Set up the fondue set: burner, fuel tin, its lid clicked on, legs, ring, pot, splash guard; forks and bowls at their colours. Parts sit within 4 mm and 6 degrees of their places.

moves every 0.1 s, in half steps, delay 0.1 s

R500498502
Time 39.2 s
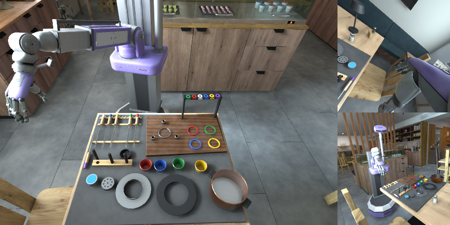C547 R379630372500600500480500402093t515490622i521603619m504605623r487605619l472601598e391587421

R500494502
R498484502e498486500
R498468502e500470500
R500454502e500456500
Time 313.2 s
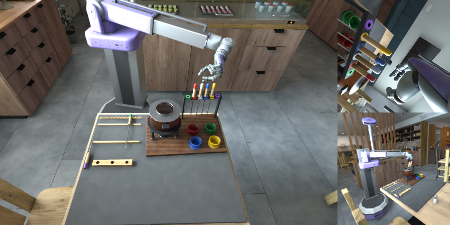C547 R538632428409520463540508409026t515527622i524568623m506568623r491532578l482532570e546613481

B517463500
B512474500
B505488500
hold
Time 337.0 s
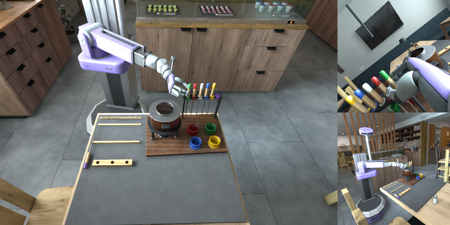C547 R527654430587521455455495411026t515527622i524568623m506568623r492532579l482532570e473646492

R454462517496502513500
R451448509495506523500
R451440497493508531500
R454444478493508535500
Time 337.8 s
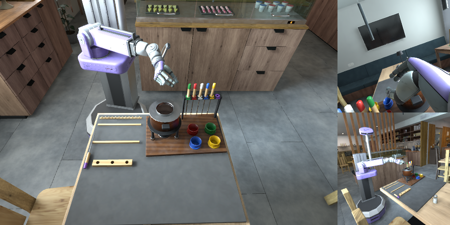C547 R508638426570549448455473415026t515527622i524568623m506568623r492532579l482532570e462626489

R434494461506504538500
R430500464508502539500
R426506467510500539500
R427510470512498537500
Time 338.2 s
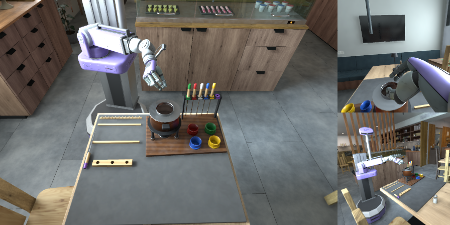C547 R494639418553568449463465414026t515527622i524568623m506568623r492532579l482532570e455620483

R425512473514498536500
R425516475515494536500
R430518476515492536500
R431520474515490534500
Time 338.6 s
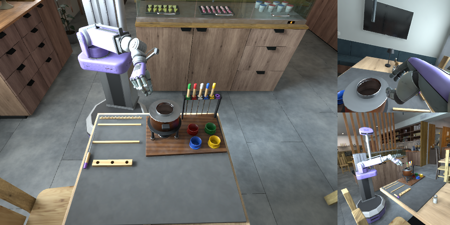C547 R478642412535584458475466410026t515527622i524568623m506568623r492532579l482532570e447616476

R437520473517488534500
R441522468519484532500
R447522468519482530500
R446524466519482530500
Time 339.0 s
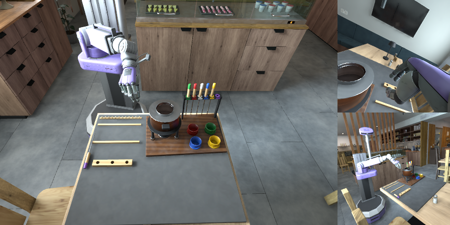C547 R465648406518594472491473404026t515527622i524568623m506568623r492532579l482532570e440614466

R448526463518480528500
R448526463520478525500
R450526463520476523500
R452528465519474521500
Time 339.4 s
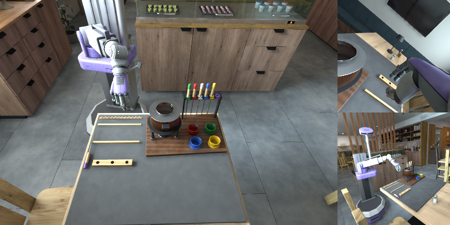C547 R454654399502599487510487401026t515527622i524568623m506568623r492532579l482532570e434613453

R453528467519472519500
R453528469519470517500
R453530469518468515500
R455530468516468512500
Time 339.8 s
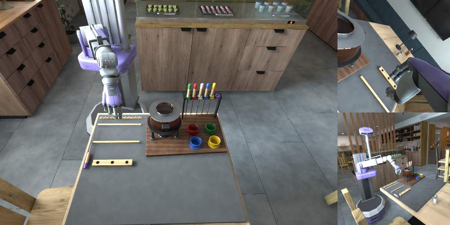C547 R444660392490599500531503405026t515527622i524568623m506568623r492532579l482532570e427614439

R453530469516466510500
R453532471515466508500
R455532470513464506500
R455532470511464504500
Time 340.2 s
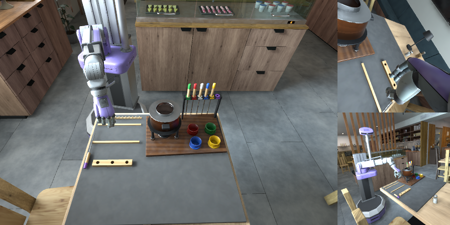C547 R435667386482598508552516416026t515527622i524568623m506568623r492532579l482532570e418617426

R455532472510464502500
R455532472510462499500
R456532474510462497500
R456534474507462495500
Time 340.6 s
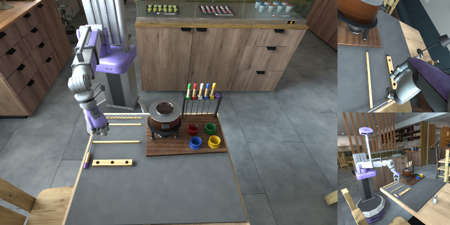C547 R426674380479597510572522435026t515527622i524568623m506568623r492532579l482532570e408622414

R458534476505462495500
R458536478503462491500
R458536478501462490500
R460536478498464488500
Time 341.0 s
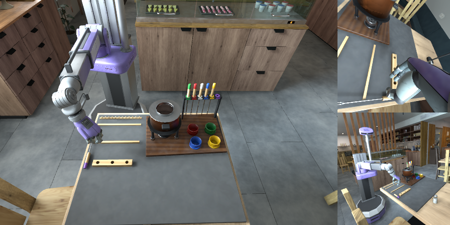C547 R417682374482598507588520458026t515527622i524568623m506568623r492532579l482532570e396630403

R465538479498464488500
R465538481496464486500
R467540483496466484500
R474536486494470485500
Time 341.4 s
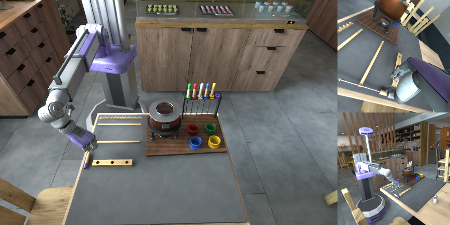C547 R411690370489599502598511482026t515527622i524568623m506568623r492532579l482532570e386639394

R482532489494474487500
R489524494496480488500
R493518497497486492500
R496510499
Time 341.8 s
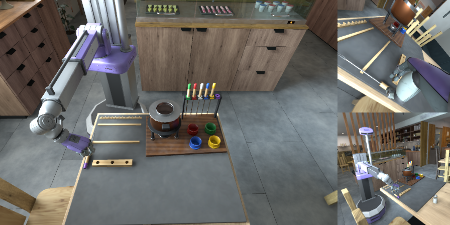C547 R408697367499600498600501499026t515527622i524568623m506568623r492532579l482532570e381646390

R498504500500496498500
hold
hold
hold
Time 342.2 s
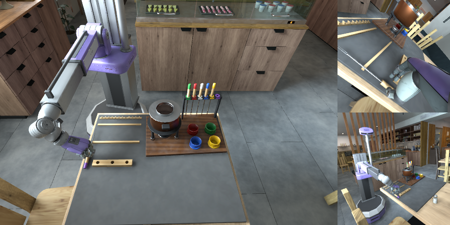C547 R408698367500600497600500501026t515527622i524568623m506568623r492532579l482532570e380647389

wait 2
R500510500
R500522500498500500500
R500528500
R498524500
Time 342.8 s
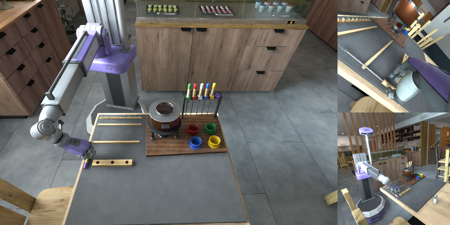C547 R408702366500600496600500502026t515527622i524568623m506568623r492532579l482532570e381650389

R498518502
R498514502
hold
hold
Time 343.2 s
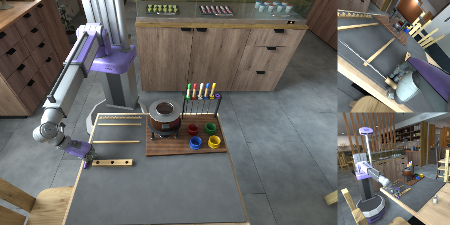C547 R408706366500600496600500502025t515527622i524568623m506567623r492532579l482532570e381653389

hold
Rt500503500i500497500m500496500
Rt500504500i500496500m500495500
Rt500504500i500495500m500495500
Rt500504500i500495499m500494499
Rt500499500i500495499m500493499
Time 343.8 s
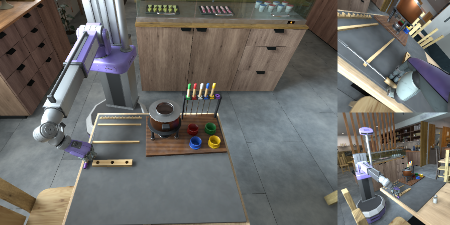C547 R408705366500600496600500502020t515530622i524563623m506566624r492532579l482532570e381653389

Rm500493499
Ri500499500m500495500
Rm500495500
Rm500495500
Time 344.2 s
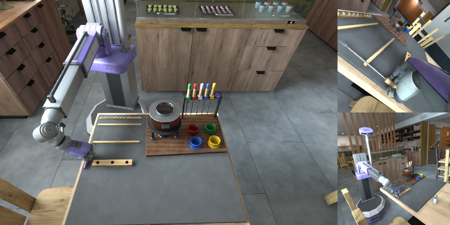C547 R408706366500600496600500502015t515529622i524560622m506559623r492532579l482532570e381653389

Ri500499500m500494500
Rm500493499
hold
Ri500496499
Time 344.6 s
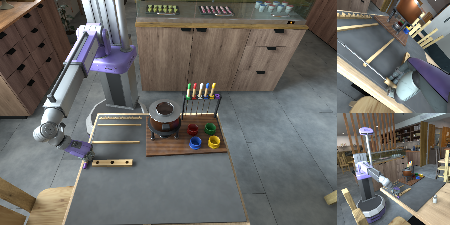C547 R408705366500600496600500502014t515529622i524559622m506556624r492532579l482532570e381653389

Ri500495499m500497498
hold
Rm500497499
Rt501509498m499494498r500499498
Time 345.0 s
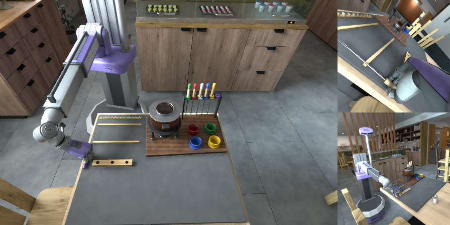C547 R408705366500600496600500502012t515528622i524555621m507555623r492532579l482532570e381653389

Rt501516496i499496499m499491497r500499496l501499497
Rt502521493i498493498m499489495l501499496
Rt502519493m499488494r500499496l502499496
Rt502520493i498491497m499486494r500499496l502499496
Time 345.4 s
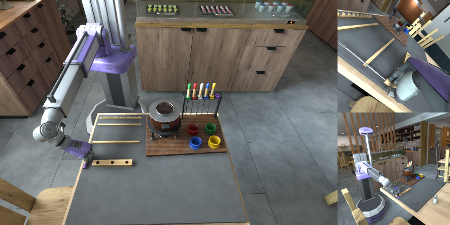C547 R408705366500600496600500502009t515531622i524555621m506555624r492531575l483531567e381653389

Rr500499496l501499496
Rr500499496l501499496
Rm498488494r500499496l501499496
Rr500499496l501500497
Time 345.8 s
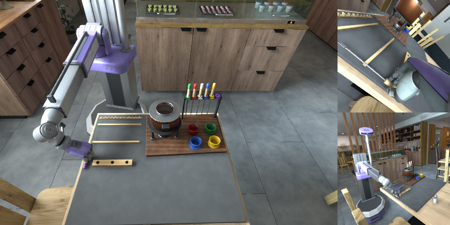C547 R408705366500600496600500502009t515530622i524554621m507554624r492529571l484530562e381653389

Rr500499496l501500502
Rt502518494m501493497
hold
Rl501500503
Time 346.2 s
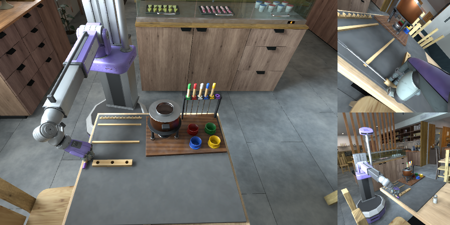C547 R408705366500600496600500502009t515530622i524554621m506554624r492528569l484530561e380653389

hold
hold
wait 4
R499492504
R499478504
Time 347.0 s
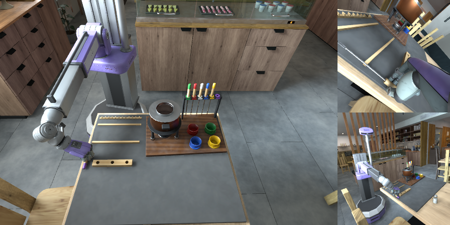C547 R408705366500600496600500501009t515530622i524554621m507554624r492528570l484529561e380652389

R498460502l499500503
R498450502
R498458502
R498476502
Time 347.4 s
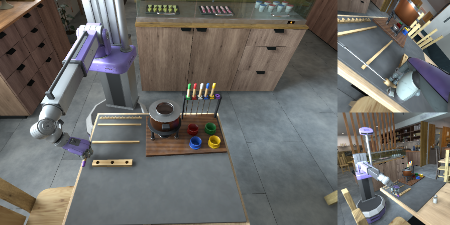C547 R408698366500600496600500501009t515530622i524554621m507554624r492528569l482529563e381645389

R498488500m499493497
Rm499494497
hold
hold
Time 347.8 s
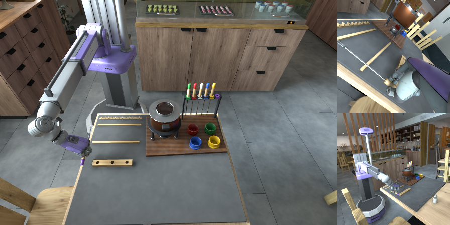C547 R408696366500600496600500501009t515530622i524554621m506555624r492528568l482529563e380644389

hold
R501486510496500501500
R507472521494502501500
R517458534488502504500
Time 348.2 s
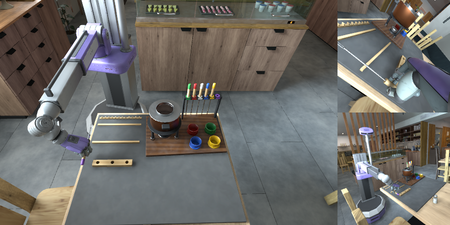C547 R408695366500600496600500501009t514530622i524554621m506555624r492528568l482529563e381644390

R529450544484504504500
R543436556481506505500
R554428567477508506500
R561424570475508508500
